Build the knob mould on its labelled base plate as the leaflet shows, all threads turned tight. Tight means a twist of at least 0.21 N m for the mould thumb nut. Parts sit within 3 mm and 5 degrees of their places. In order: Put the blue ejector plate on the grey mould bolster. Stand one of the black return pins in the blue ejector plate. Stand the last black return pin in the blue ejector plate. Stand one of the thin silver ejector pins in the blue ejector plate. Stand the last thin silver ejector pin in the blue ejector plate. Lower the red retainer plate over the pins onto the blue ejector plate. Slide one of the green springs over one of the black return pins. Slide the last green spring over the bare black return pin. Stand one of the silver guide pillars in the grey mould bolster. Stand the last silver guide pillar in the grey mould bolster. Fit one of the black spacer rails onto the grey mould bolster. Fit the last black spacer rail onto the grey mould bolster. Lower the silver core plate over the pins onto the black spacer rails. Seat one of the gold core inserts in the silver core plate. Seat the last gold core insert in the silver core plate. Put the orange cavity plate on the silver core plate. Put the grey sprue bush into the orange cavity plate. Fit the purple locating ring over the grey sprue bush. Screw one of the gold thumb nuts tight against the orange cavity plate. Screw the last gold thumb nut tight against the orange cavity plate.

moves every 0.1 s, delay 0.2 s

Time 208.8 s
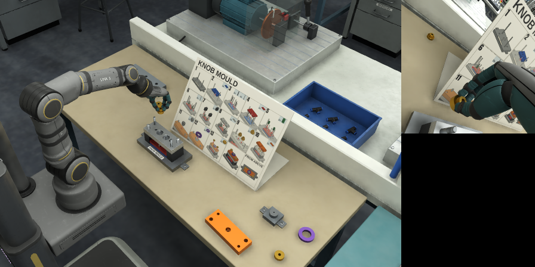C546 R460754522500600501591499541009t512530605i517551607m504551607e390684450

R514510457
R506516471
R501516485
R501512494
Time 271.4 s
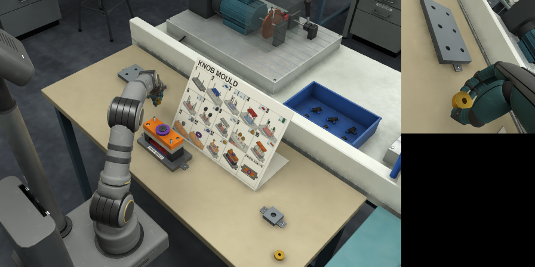C546 R454768553500600501516499599024t513520604i518557605m503556605e445693450

R501467443499488500500
R501472444499488500500
R502484453499490501500
R501495466499492501500
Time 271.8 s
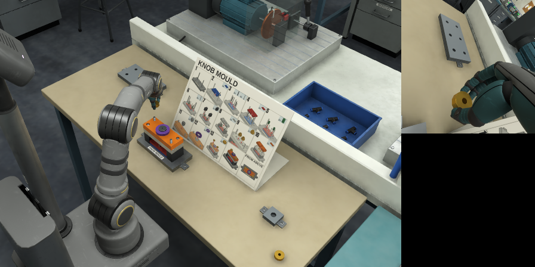C546 R454756533501600501502499600023t513520604i517556605m503555605e440685431

R501504481
R501506492
R501505498
hold
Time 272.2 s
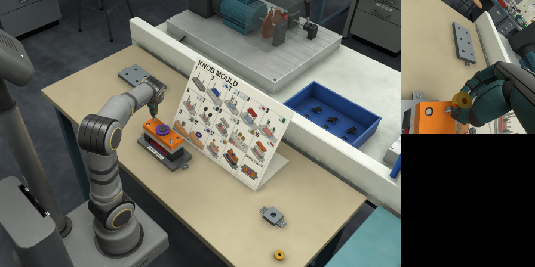C546 R454754522501600501493499600023t513520604i517556605m503555605e435684425

hold
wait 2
R501500500
R502501500
R502503500
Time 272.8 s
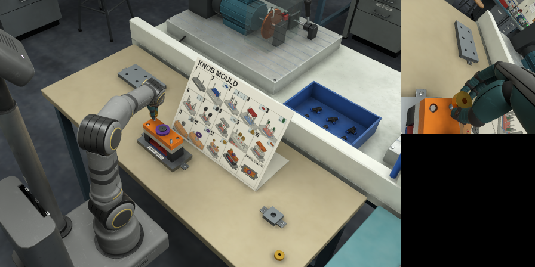C546 R454755521500600500493500600023t513520604i517556605m503555605e435684425

R501505500
R501506500
R501506500
R501506499
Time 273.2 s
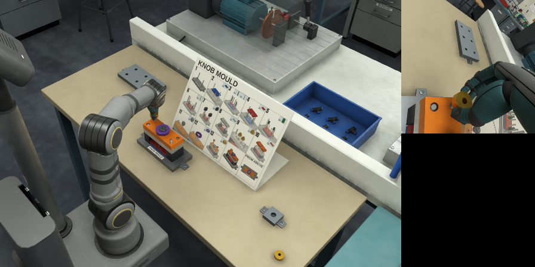C546 R454757521500600500493500600023t513520604i517556605m503555605e435684425

R501506499
R501505500
R501503500500502500500
R501499500500500500500
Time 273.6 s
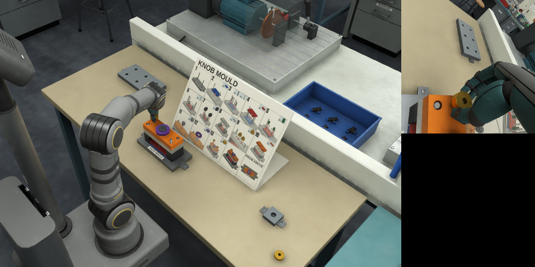C546 R454759521500600500493500600023t513520604i517556605m503555605e436684426

hold
hold
R501500500
hold
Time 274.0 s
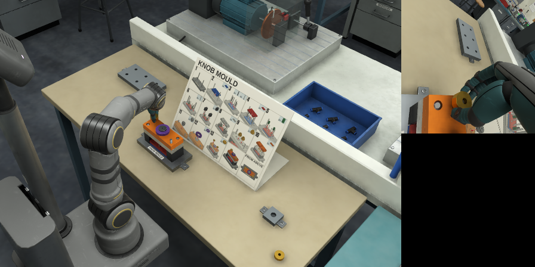C546 R454759521500600500493500600023t513520604i517556605m503555605e436684426

hold
R501500500500502500500
R501500500500514500500
R502500500500527500500
R502500500500537500500
R502500500500540500500
R502500500500535500500
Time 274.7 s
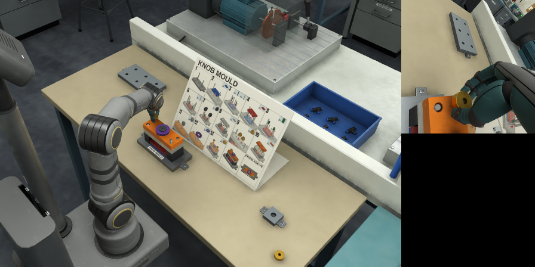C546 R454759521500600500513500599023t513520604i518556605m503555605e434684424

R502499500501521500500
hold
hold
hold
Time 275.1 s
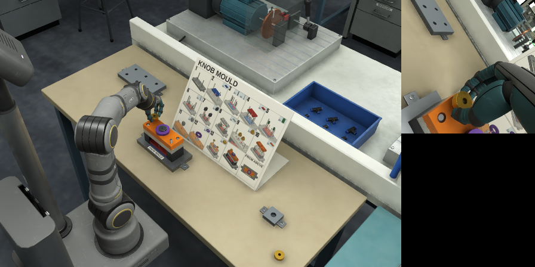C546 R454759521500600500547500588023t512520604i518556605m503555605e433684425

R499499512499508500500t501510498i500494499
R496498521500516500500t500504499i500498499m500499499
R486497513501521500500t501501500i500501500m500501500
R480498496501521500500t501503500i500505501m500503501
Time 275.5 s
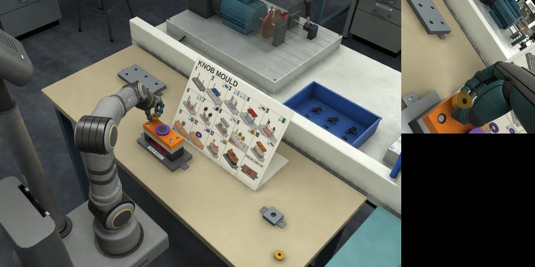C546 R454759523500600499553501585024t511517605i517553604m503554605e436684428

R490499481500516500500t500499500i500505501m500504501
R507499478500509500500t500499500i500504500m500505500
R520501474t500499500i500503500
R523501472
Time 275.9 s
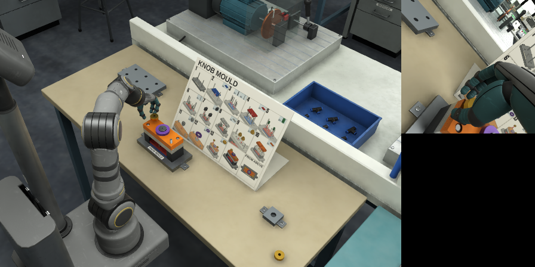C546 R449758523500600501571499571030t513519604i518557605m504564607e434684427

R525501487m499491498
R526500509i498489499m500496499
R513500522i499493499m500499500
R496500522i500499500
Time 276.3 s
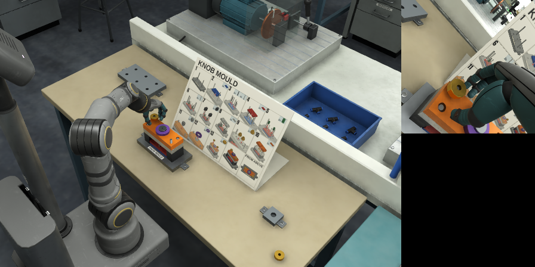C546 R457758516500600500572500569031t513518604i518562605m503560605e432684424

R485500521m500501500
R482500522
R477500511t509506500
R473500493t510513500
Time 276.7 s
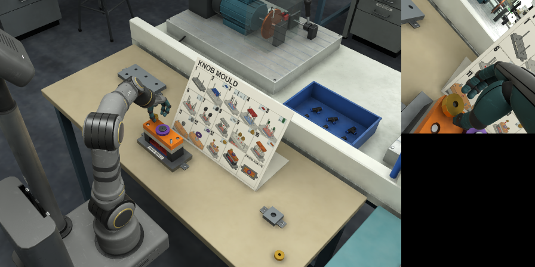C546 R456758523500600499572500569037t505510604i517559605m503560605e438685431

R486500480
R505499477t500502500i500501500
R519500475
R522500473t498498500m499491499
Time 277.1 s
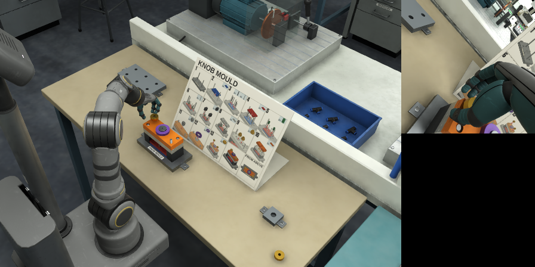C546 R449758522500600501572499570030t515520604i517560605m504566606e434684427

R525501488i499495500m500490499
R526500509i499489499
R514500521i500492499m501500500
R497500521i500498500m500502500
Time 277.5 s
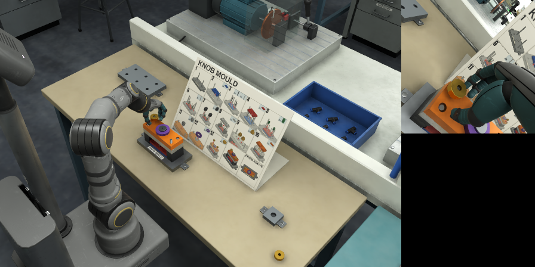C546 R457758516500600500572500570030t513518604i518563606m503559605e432684424

R485500521i500501500
R482500523
R476500511t509506500
R473500493t511513500
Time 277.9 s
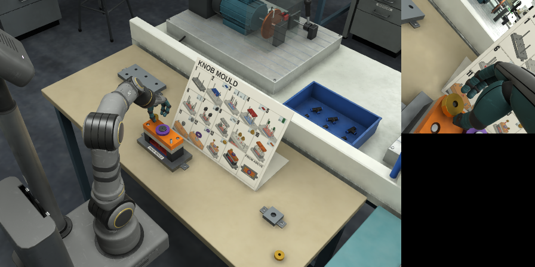C546 R457758523500600499572500569037t504510604i518559605m503560605e438685431

R486500480t505508499
R505499477t500502500
R519500475t498499500
R522500473m499492498
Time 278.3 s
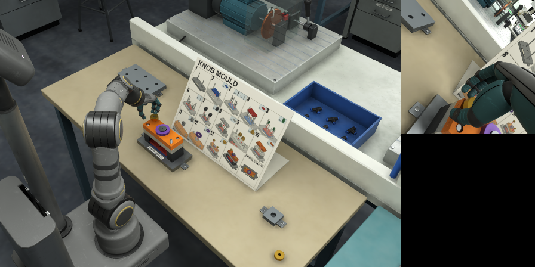C546 R449758523500600500572500570030t515519604i518560605m504564606e435684429

R525501488i499496500m499489498
R527501509i498489499m500495499
R514501521i499492499m500499500
R497500521i500498500m500502501
